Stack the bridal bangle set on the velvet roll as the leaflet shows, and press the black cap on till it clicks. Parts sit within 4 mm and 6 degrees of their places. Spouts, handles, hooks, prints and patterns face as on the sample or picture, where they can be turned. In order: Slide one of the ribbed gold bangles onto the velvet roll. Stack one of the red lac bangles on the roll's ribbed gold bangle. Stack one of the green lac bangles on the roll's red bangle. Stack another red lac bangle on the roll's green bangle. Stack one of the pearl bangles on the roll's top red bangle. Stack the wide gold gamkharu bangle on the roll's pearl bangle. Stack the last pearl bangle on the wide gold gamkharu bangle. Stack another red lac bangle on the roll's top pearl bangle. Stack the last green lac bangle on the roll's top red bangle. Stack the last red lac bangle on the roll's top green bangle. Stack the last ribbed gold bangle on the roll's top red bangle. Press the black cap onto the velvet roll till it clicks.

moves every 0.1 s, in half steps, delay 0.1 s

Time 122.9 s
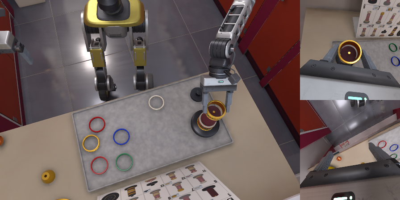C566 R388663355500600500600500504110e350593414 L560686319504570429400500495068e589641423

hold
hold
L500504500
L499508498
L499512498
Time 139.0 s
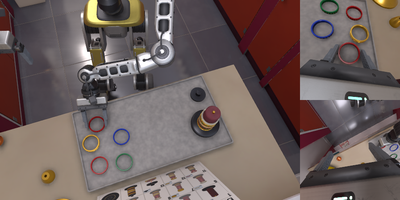C566 R388663355500600500600500503110e350593414 L448723317507571430401500490067e514669368

L534458500
L560458501
L581462501
L596464502500502500500
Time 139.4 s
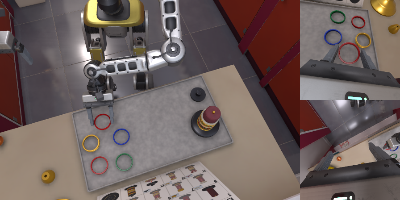C566 R388663355500600500600500503110e350593414 L458714317507571430400500490067e523665367

L600464501
L600464501e595466524
L598464500501500498500e591460530
L599464503
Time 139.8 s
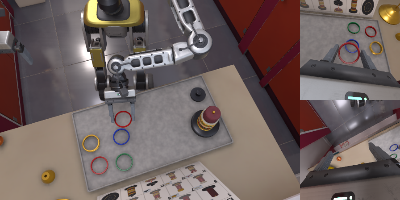C566 R388663355500600500600500504110e350593414 L480706318506571429400499491067e544659370

L599464503500502500500
L600462501
L600462501
L600464501
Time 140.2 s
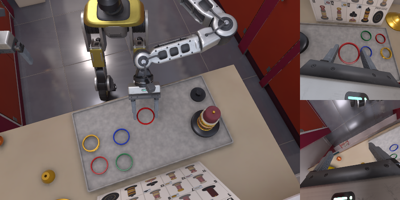C566 R388663355500600500600500503110e350593414 L504697318505571429400500492067e568650384

L600464501
L600462501500502500500
L600464501
L600468501
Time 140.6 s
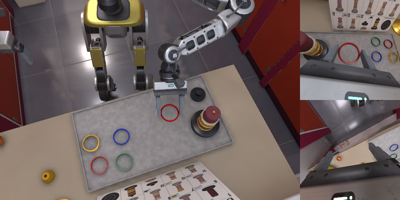C566 R388663355500600500600500503110e350593414 L523690318504571429400500493067e578646397

L600472501
L600480501501502498500
L599490503
L589500502
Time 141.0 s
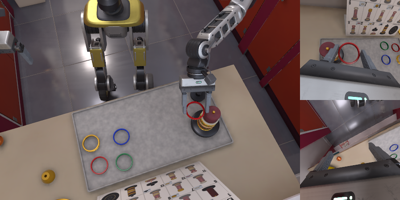C566 R388663355500600500600500503110e350593414 L545685318504571430400500494067e586643413

L573504501
L550504500500500500500
L531504501
L515508500
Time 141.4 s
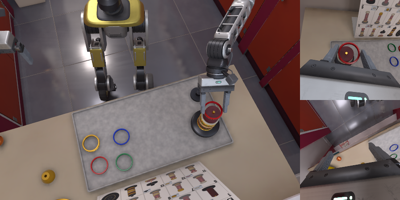C566 R388663355500600500600500503110e350593414 L559685318504571429400500495067e588642422

L504512499
L500512500
L498508499
hold
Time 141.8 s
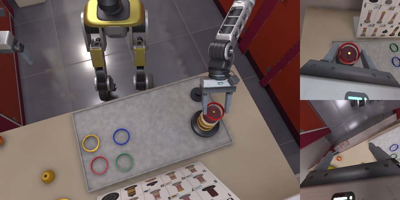C566 R388663355500600500600500503110e350593414 L560687318504571429400500494067e588642423

L500502500
hold
hold
hold
L500506500
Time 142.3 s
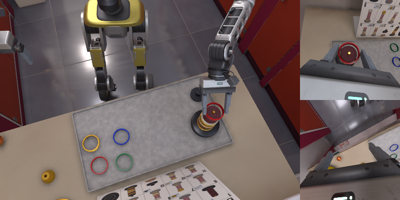C566 R388663355500600500600500503110e350593414 L560688318504571429400500494067e588642422

L498516499
L498530499
L500540500
L502542501
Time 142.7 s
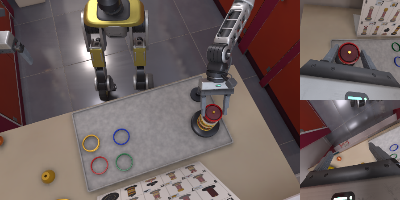C566 R388663355500600500600500503110e350593414 L560692318504571429400500494067e588643422

L500536500
L500526500
L500516500
L500508500
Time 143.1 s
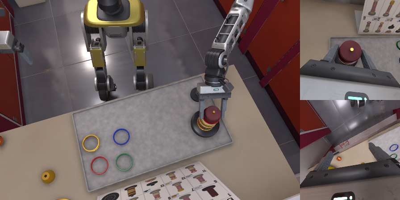C566 R388663355500600500600500503110e350593414 L560699318504571429400500494067e588645421

hold
hold
L500502500500500500510
L500502500500500500509
hold
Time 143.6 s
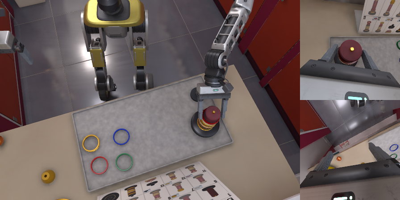C566 R388663355500600500600500503110e350593414 L560700318504571429400500494077e588645421

hold
L499494502
L499486504
L500468508
L498450512
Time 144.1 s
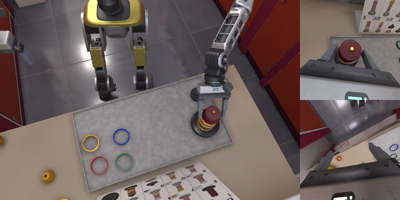C566 R388663355500600500600500503110e350593414 L560698319504571429400500494076e588644422

L493442510
L480446502
L462462488e497490474
L441480474e489494447
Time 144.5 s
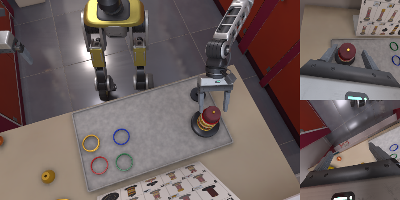C566 R388663355500600500600500503110e350593414 L558688321504570429400500494076e589642424

L424494460e482498428
L414506453
L410512452
L409522454
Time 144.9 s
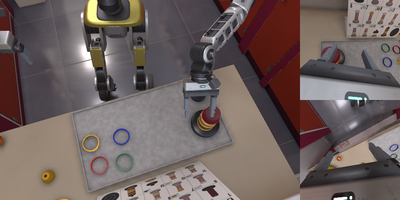C566 R388663355500600500600500503110e350593414 L540686312504571429400500494076e582643404

L412530453
L414536453
L415542456
L417544458500502500500
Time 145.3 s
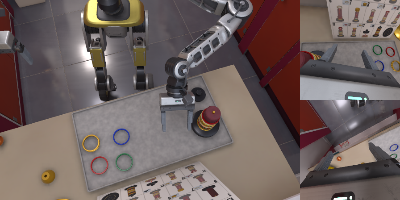C566 R388663355500600500600500503110e350593414 L523692303504571429400500494076e574646391

L417546458
L417544456
L417544456
L417544456
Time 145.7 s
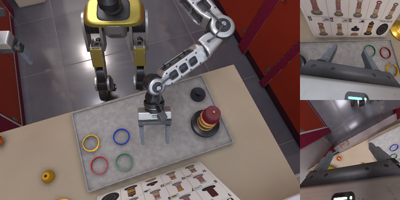C566 R388663355500600500600500503110e350593414 L505701293504571430400500495076e559652377

L417544456
L418544459
L429546464
L446546471
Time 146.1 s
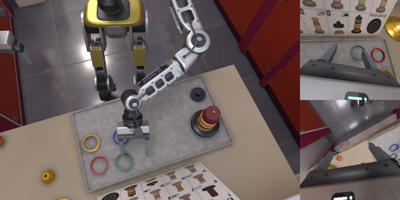C566 R388663355500600500600500503110e350593414 L487711284504571430400500495076e539658368

L465540479
L482530490
L495518496
hold
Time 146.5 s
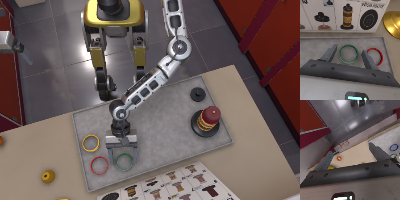C566 R388663355500600500600500504110e350593414 L478720280504571430400500495076e527663366

L500502500
hold
hold
L500506500
L500514500
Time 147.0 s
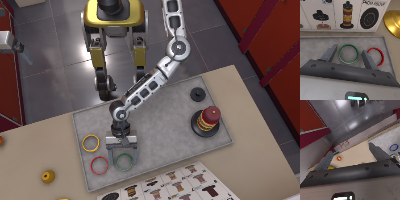C566 R388663355500600500600500503110e350593414 L478721280503571429400500495076e526663366

L498518499
L500514500
L500508500
hold
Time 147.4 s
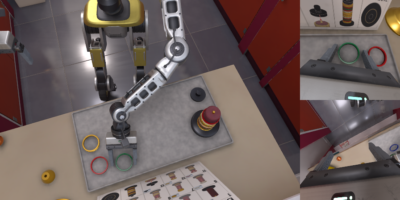C566 R388663355500600500600500503110e350593414 L478724280503571429400500495076e525665367

hold
L500500500500500500495
hold
hold
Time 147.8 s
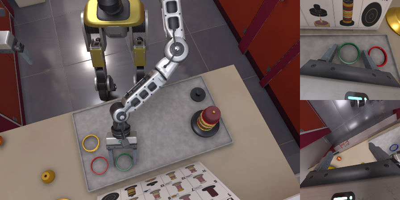C566 R388663355500600500600500503110e350593414 L478724280503571429400500495071e525665367

L500500500500500500495
hold
L500500500500500500495
hold
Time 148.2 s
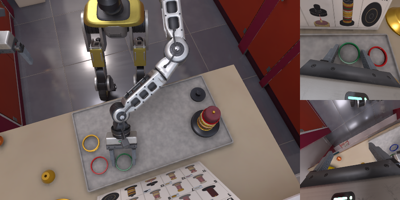C566 R388663355500600500600500503110e350593414 L478724280503571429400500495067e525665367

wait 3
L502490501
L504478501
L517462507
L531454516e548470500
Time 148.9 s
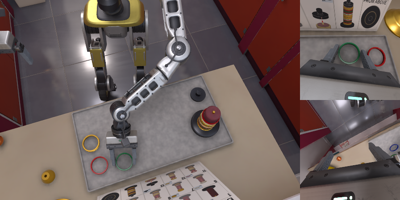C566 R388663355500600500600500503110e350593414 L478721280503571429400500495067e526664367

L556454527
L577456536
L588456541
L589456544
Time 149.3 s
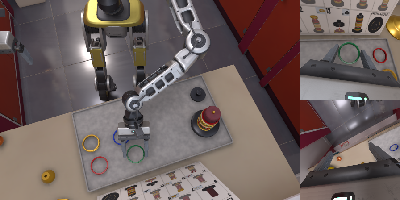C566 R388663355500600500600500504110e350593414 L492711286503571429400500495067e542658369

L589456544
L592456542
L592458542
L592456542
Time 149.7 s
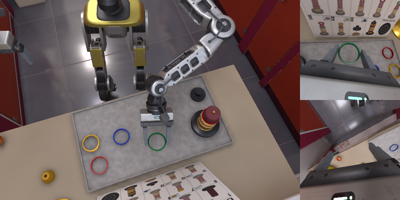C566 R388663355500600500600500503110e350593414 L512701296503571429400500495067e562652379

L590456542
L590456542
L589456544
L591456544
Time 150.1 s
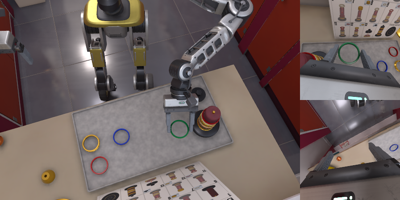C566 R388663355500600500600500503110e350593414 L531692305503571429400500495067e576646394

L591462544
L590472542
L581486537
L570500531
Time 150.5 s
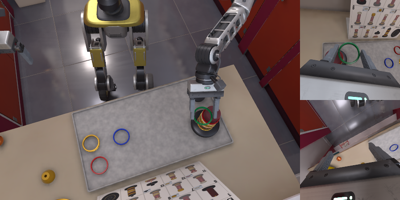C566 R388663355500600500600500503110e350593414 L553684315503571429400500495067e587642416

L547506523
L529508515
L513512506
L504514501
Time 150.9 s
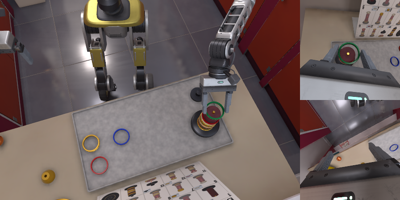C566 R388663355500600500600500503110e350593414 L560685319503571429400500495067e588642422

L500512500500498500500
hold
L498504499
hold
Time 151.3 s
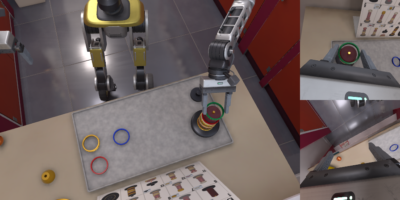C566 R388663355500600500600500503110e350593414 L560688319504571429400500494067e588642423

hold
hold
L500510500
L501522498
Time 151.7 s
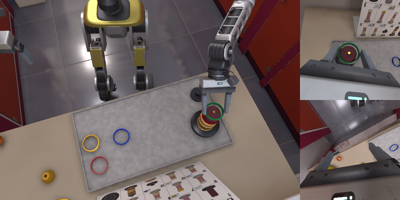C566 R388663355500600500600500504110e350593414 L560688318504571429400500494067e588642422

L501536498
L500544500
L500538500
L500524500
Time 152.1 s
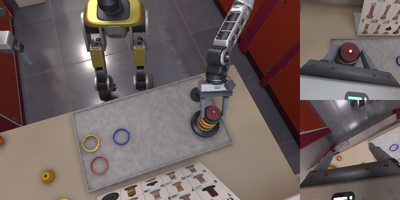C566 R388663355500600500600500503110e350593414 L560696318504571429400500495067e588644422

L500510500
hold
hold
L500502500500500500510
L500502500500500500509
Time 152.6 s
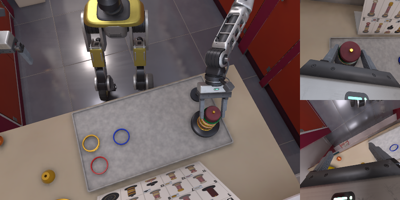C566 R388663355500600500600500503110e350593414 L560698318504571429400500494067e588644421

hold
L500500500
L500494500
L499484502
L499466504
